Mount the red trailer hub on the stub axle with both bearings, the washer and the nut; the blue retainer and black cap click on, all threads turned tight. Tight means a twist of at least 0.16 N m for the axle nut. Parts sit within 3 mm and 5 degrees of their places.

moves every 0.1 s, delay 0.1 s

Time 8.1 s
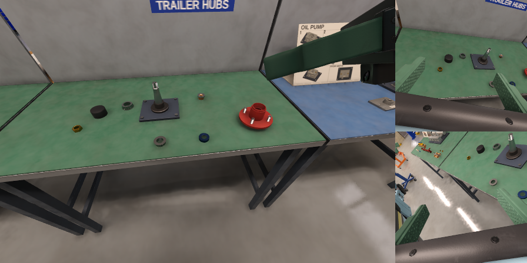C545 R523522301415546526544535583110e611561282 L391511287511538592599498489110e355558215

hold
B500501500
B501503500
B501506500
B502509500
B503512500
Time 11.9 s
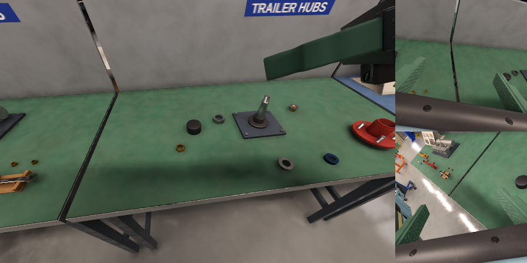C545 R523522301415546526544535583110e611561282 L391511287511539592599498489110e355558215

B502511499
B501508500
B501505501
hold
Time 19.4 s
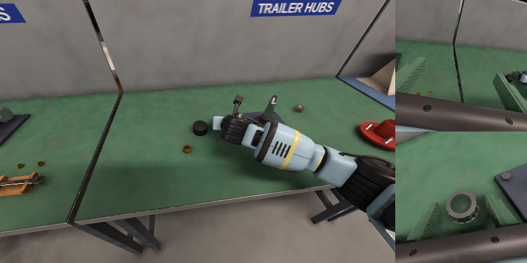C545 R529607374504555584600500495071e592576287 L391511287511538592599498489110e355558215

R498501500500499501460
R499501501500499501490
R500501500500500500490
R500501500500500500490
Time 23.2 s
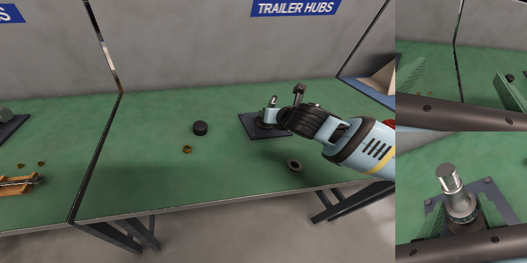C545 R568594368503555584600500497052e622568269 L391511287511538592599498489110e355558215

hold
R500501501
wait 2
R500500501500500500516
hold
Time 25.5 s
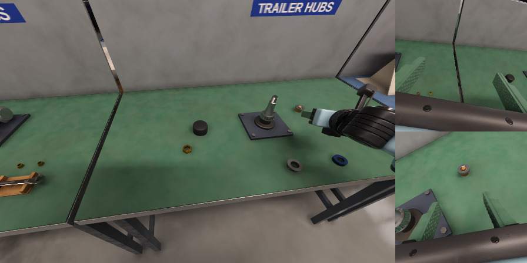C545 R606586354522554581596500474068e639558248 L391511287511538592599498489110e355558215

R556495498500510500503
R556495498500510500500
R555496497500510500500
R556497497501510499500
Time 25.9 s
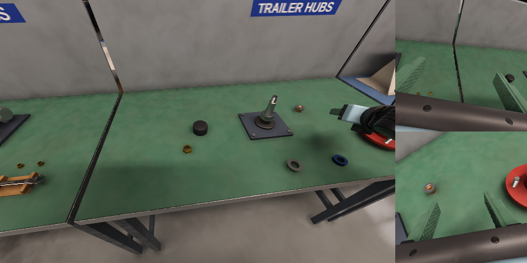C545 R631584353534554577591500460071e642554241 L391511287511538592599498489110e355558215

R556498497501510499500
R556499497500510500500
R555500497500510500500
R553502497500510500500
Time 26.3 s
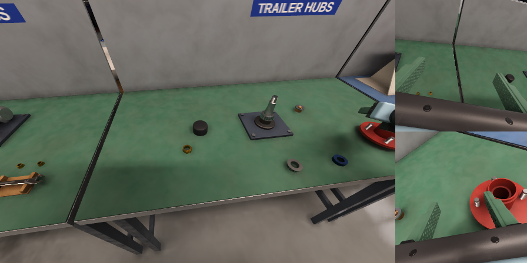C545 R655583352545553572585500447071e643552237 L391511287511538592599498489110e355558215

R549503498500509500500
R537503498501507500500
R523502499501504499500
R510501499500502499500
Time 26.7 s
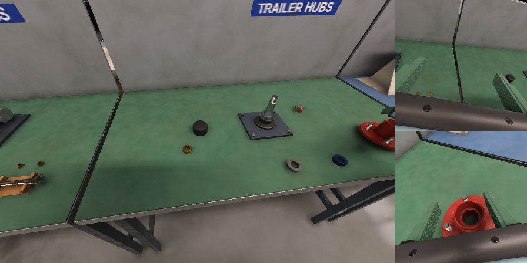C545 R673584351553553566578501437071e643553238 L391511287511538592599498489110e355558215

hold
R500500500
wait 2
R500501500500503500500
R499502499500506500500
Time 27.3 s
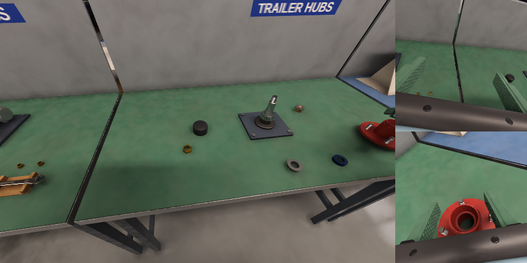C545 R675584351554552566577500436071e643553238 L391511287511538592599498489110e355558215

R498503498500510501500e497502510
R499505497500514501500
R498506498500516500500
R498508497499516500500
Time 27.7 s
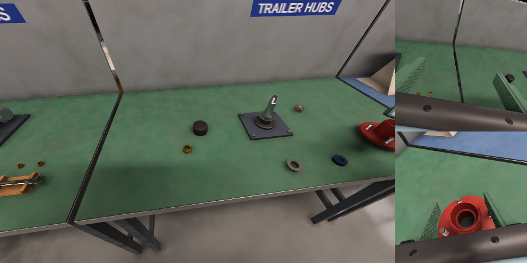C545 R674585351561553559570501428071e642554242 L391511287511538592599498489110e355558215

R498510498499512500500
R499513498500508500500
R500517499
R500517499
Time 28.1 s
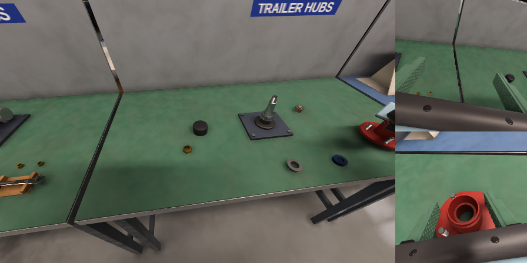C545 R673590349572553545553500415071e639558248 L391511287511539592599498489110e355558215

R500513500
R500508501
hold
hold
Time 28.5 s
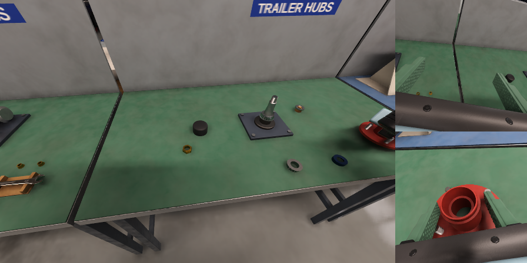C545 R674595349572553544552500415071e638560248 L391511287511538592599498489110e355558215

R500500500500500500460
R500500499500500500460
R500500500500500500460
R500500500500500500460
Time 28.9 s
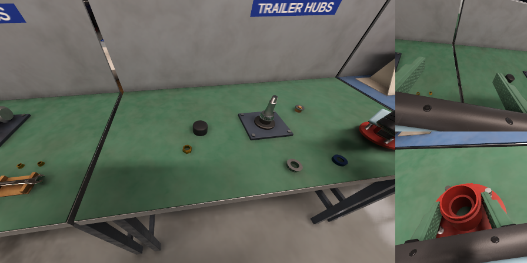C545 R674596349572553544552500415063e638560248 L391511287511538592599498489110e355558215

R500500500500500501490
R500500500500500501490
R500500500501500500490
R500500500501500500500
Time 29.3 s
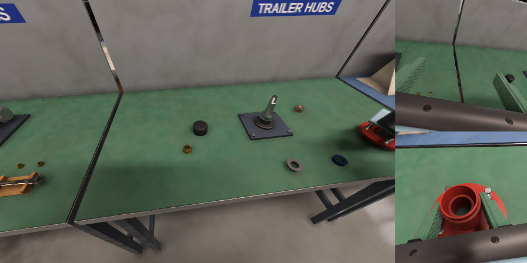C545 R674596349572553544552500415058e638560249 L391511287511538592599498489110e355558215

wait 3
R500498500
R500495500
R500488500
R498480500
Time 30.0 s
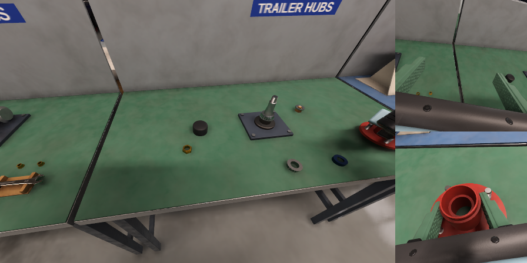C545 R673596349572554544552499415058e638560248 L391511287511539592599498489110e355558215

R490470502502498499500
R478467503502495499500
R461466506502490499500e503490498
R450470509501487499500e502490499
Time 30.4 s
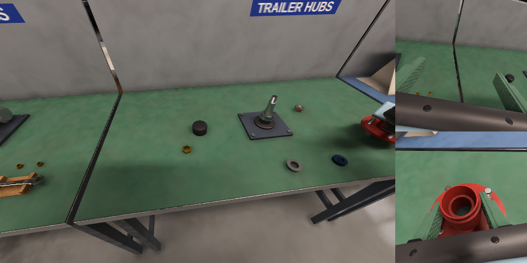C545 R669588350570554546555500417058e638557248 L391511287511539592599498489110e354558215

R445473511501486499500
R444475511501485498500
R444474511502485498500
R444474510502485499500
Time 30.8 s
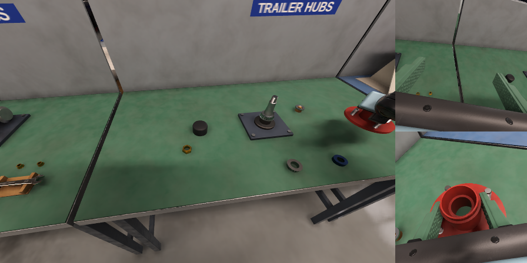C545 R647579354559555559571499429058e638555249 L391511287511539592599498489110e354558215

R444475510502485499500
R443474510502486499500
R444473510502486499500
R443474510502485500500
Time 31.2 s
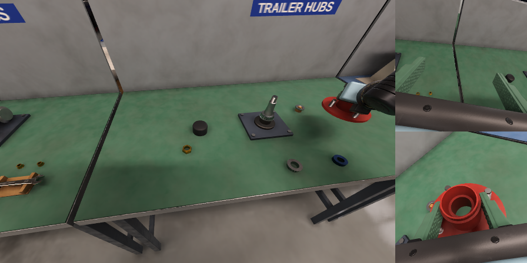C545 R624571359546554570584500446058e636555254 L391511287511539592599498489110e354558215

R443475509502485500500e490496518
R443476509502485499500e487496521
R444476509502486499500e485494523
R444476508501486500500
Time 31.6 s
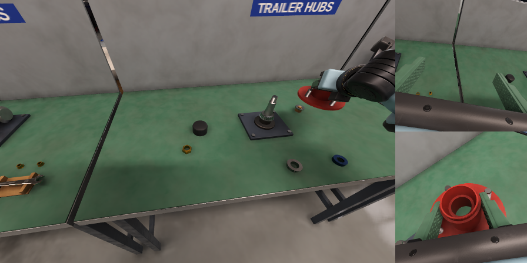C545 R600563364529554579594500466058e631554263 L391511287511539592599498489110e355558215

R444476507501485500500
R446478507502486500500
R456492506502487500500
R468506503502489500500
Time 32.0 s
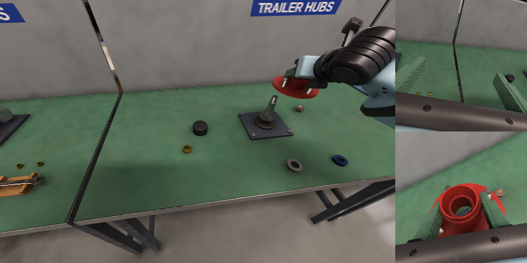C545 R580556367513554583599500484058e623552273 L391511287511539592599498489110e355558215

R484508500
R495500498501498500500
hold
hold
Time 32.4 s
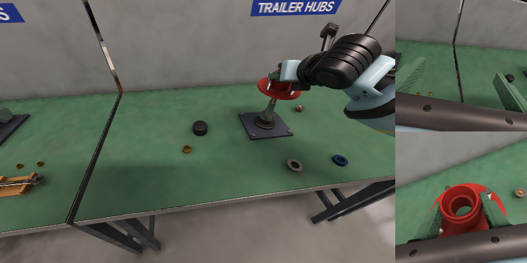C545 R568558369503554584600501496058e621554275 L391511287511539592599498489110e355558215

hold
R499496499502500500500
R499496498
R499498497502500499500
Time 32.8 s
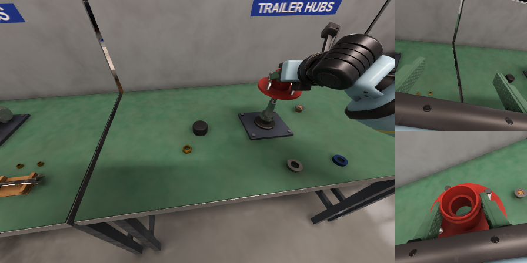C545 R568558369503553584600501496058e621554274 L391511287511539592599498489110e355558215

R499502497
R499510498502500499500
R499517498502500500500
R500520498
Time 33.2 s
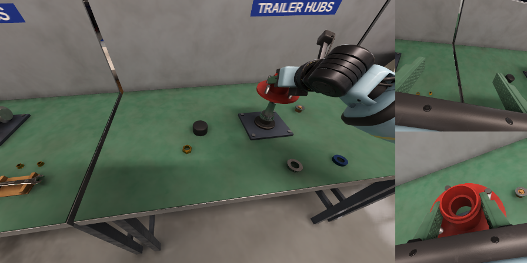C545 R568563369503552585600500496058e622555274 L391511287511539592599498489110e355558215

R500519498
R499518498
R499518498
R499518498
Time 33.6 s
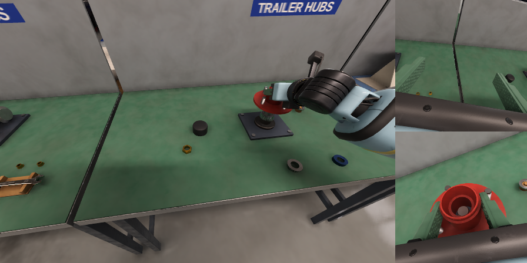C545 R568573369503552585600500497058e622560272 L391511287511539592599498489110e355558215

R500516498
R500514498
R500509499
R500507498
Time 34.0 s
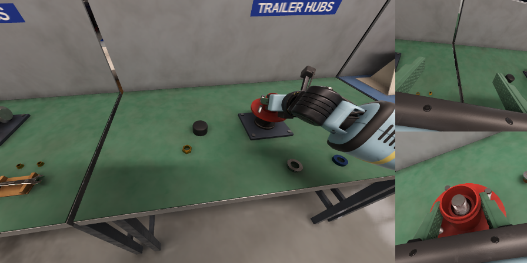C545 R568582369503552585600500496058e622564271 L391511287511539592599498489110e355558215

R499503498
R499501499
R499498500
hold
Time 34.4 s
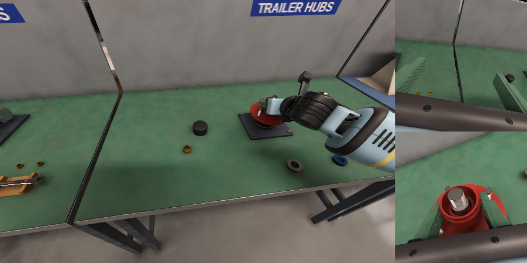C545 R568585369503552585600500497057e622566270 L391511287511539592599498489110e355558215

hold
R500500500501500500512
hold
R500505499
hold
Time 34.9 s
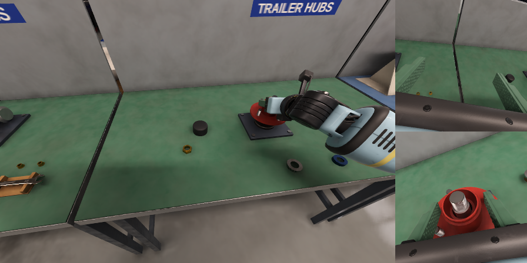C545 R568583370503551586600500497070e622566271 L391511287511538592599498489110e355558215

hold
hold
hold
hold
